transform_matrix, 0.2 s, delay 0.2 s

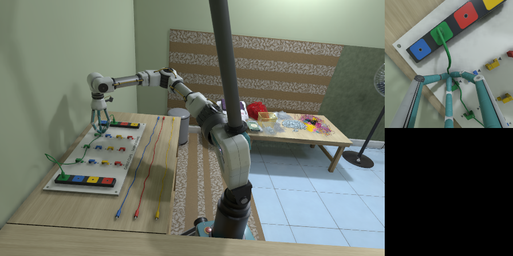R 639 -494 25, 3 0 -100, -20 98 -1, 0, tips 0 -4 200, 8 5 201, -4 3 201. Base. Camera 466 719 732, -25 -83 -49, -97 24 8
matrix: -0.979 -0.202 0.027 0.639 -0.202 0.979 -0.001 -0.494 -0.026 -0.006 -1.000 0.025; gripper: 0.000; thumb: 0.000 -0.004 0.200; index: 0.008 0.005 0.201; middle: -0.004 0.003 0.201
base: 0.000 0.000 0.000

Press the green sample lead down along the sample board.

matrix: -0.974 -0.218 0.062 0.679 -0.220 0.975 -0.018 -0.504 -0.057 -0.031 -0.998 0.026; gripper: 0.003; thumb: 0.000 0.004 0.197; index: -0.004 -0.002 0.196; middle: 0.008 -0.005 0.195
